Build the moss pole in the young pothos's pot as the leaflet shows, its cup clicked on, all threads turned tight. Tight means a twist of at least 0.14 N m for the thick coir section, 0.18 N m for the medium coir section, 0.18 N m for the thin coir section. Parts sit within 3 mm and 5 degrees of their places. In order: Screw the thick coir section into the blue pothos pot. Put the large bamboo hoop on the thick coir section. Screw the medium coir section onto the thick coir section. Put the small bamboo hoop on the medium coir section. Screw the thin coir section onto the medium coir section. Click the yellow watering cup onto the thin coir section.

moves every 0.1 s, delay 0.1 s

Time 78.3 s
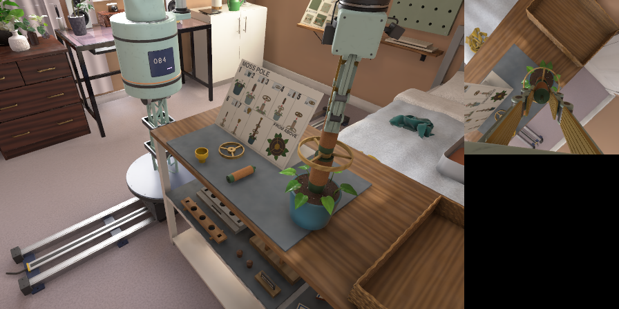C537 R564586405499600500458500409038e497458491

R501500500500526499500
R502500500500510500500
hold
R500500500
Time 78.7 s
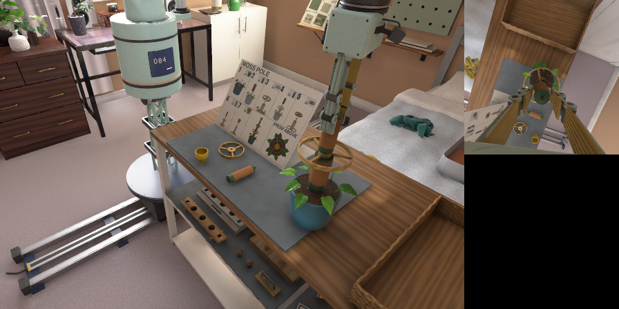C537 R564586405499600500438500421052e497458491

hold
R500500500500498499500
R500500500500484500500
R500500500500468500500
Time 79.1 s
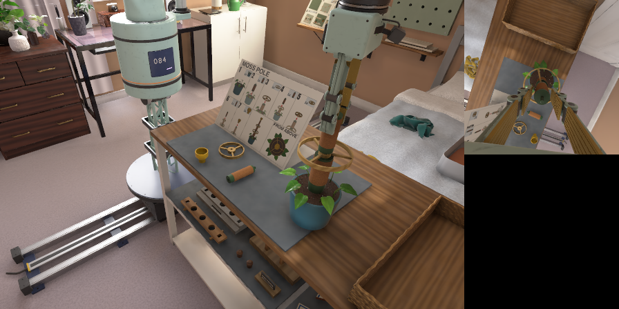C537 R564586405500600500446500416052e497458491

R500500500500460500500
R500500500500459500500
R500499500500459500500
R500500500500459500500
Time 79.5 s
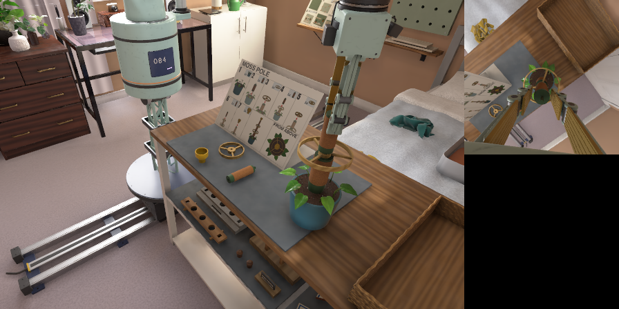C537 R564586405500600500503500400052e497458491

R500500500500460500500
R500500500500460500500
R500501500500460500500
R500500500500460500500
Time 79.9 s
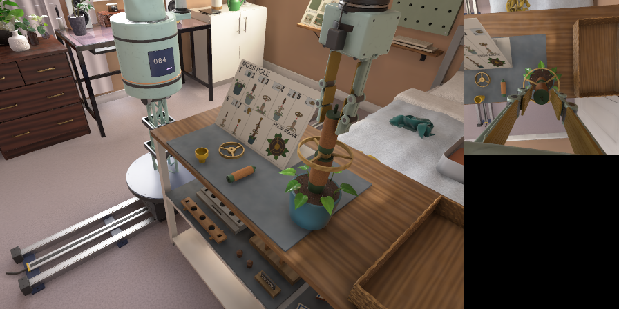C537 R564586405500600500559500419052e496458492

R500500500500460500500
R500500500500460500500
R500500500500460500500
R500500500500460500500
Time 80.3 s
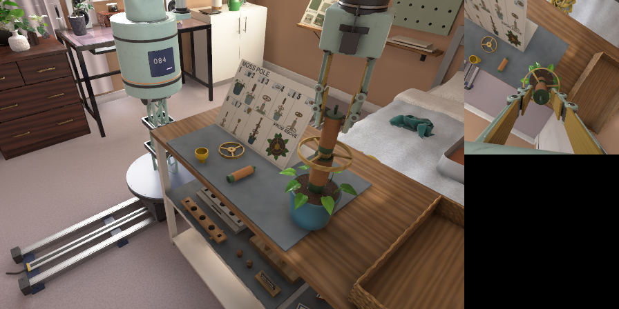C537 R564586405500600500594500467052e496458491

R500500500500459500500
R500500500500459500500
R500500500500460500500
R500500500500460500500
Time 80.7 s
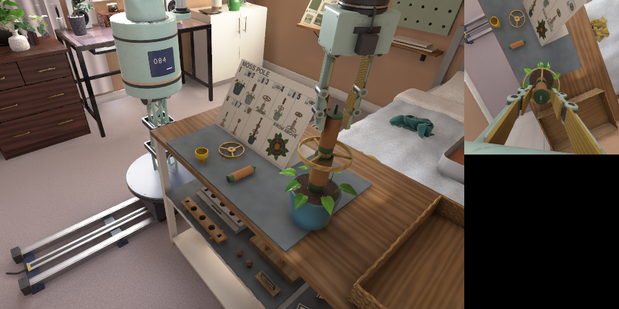C537 R564586405500600500596500527052e496458491

R500500500500460500500
R500500500500460500500
R500500500500460500500
R500500500500460500500
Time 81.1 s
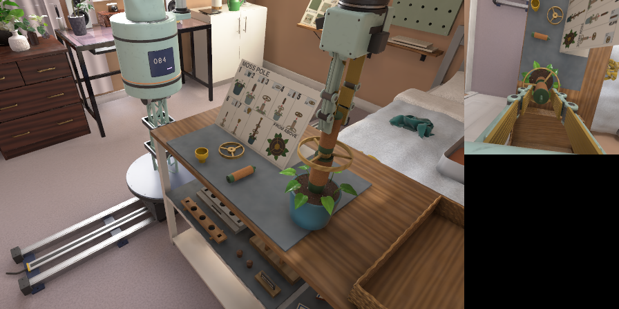C537 R564586405500600500564500577052e496458491

R500500500500460500500
R499500500499460500500
R500500500499460500500
R500500500500460500500
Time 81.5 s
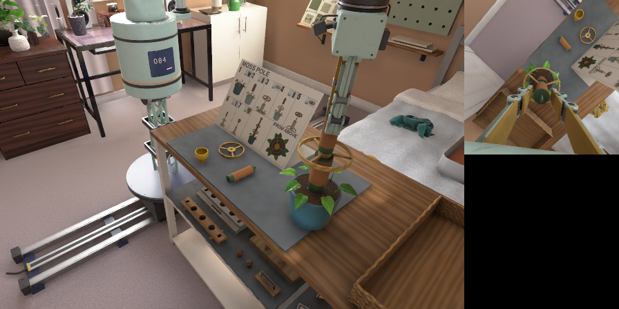C537 R564586405500600500510500600052e496457491

R500500500500459500500
R500501500500459500500
R500499500500460500500
R500499500500460500500
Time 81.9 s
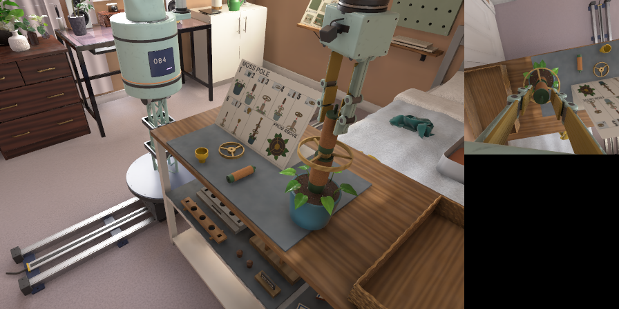C537 R564586405500600500451500587052e496458491

R500500500500461500500
R500500500500474500500
R500500500500489500500
hold
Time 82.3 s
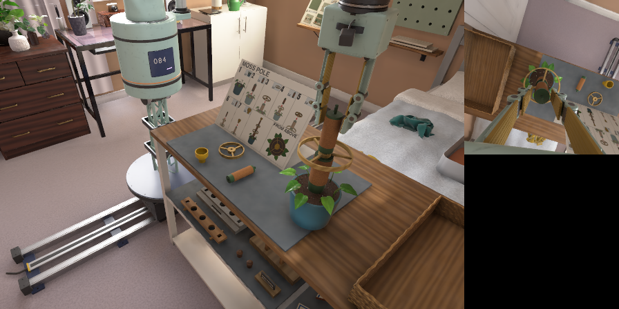C537 R564586405500600500421500562052e496458491

hold
R500500500500501500478
hold
hold
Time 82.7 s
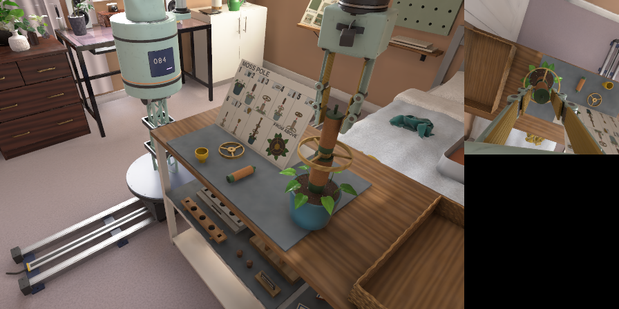C537 R564586405500600500422500562046e496458491

hold
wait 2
R500500500500501500500
R500500500500513500500
R500500500500529500500
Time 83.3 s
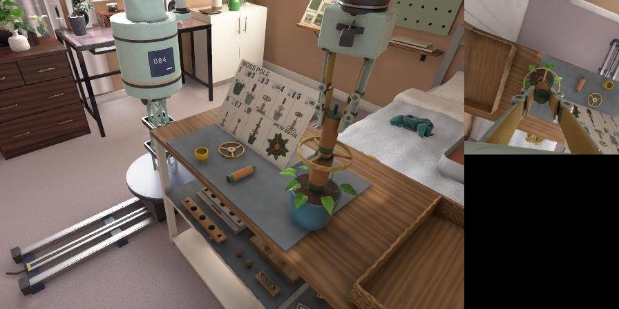C537 R564586405500600500423500564038e496458491

R500500500500539500500
R500500500500541500500
R500500500500540500500
R500500500500540500500
